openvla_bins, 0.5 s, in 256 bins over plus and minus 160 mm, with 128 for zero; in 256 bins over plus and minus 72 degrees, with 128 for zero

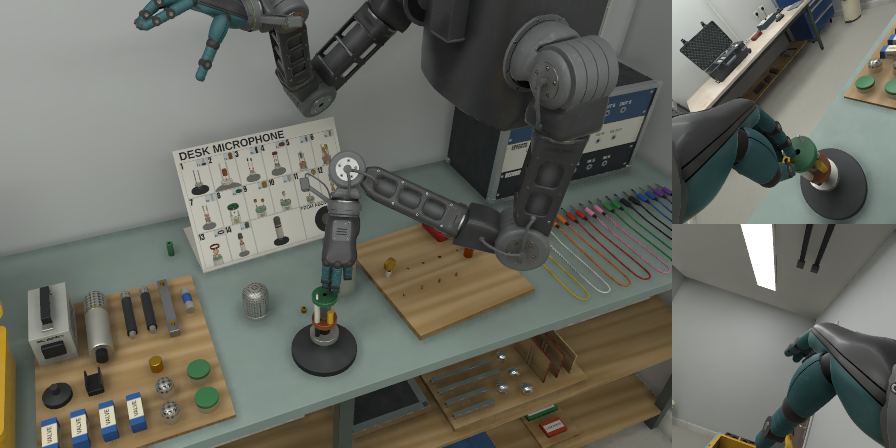R -258 -280 959, -58 80 -12, -57 -51 -64, 96, tips 15 -12 123, 21 106 124, 4 106 125, -13 107 122. L -7 114 1178, -3 78 63, 7 -62 78, 3, tips 15 -37 124, 24 -56 125, 6 -54 125, -10 -43 56. Base. Camera 1009, 2 -78 -62

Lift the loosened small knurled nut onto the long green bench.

128 128 128 128 128 128 255 128 128 128 128 128 128 128 128 128 128 128 128 138 106 131 128 136 134 0 128 128 128 128 128 128 128 128 128 128 128 128 128 128 128
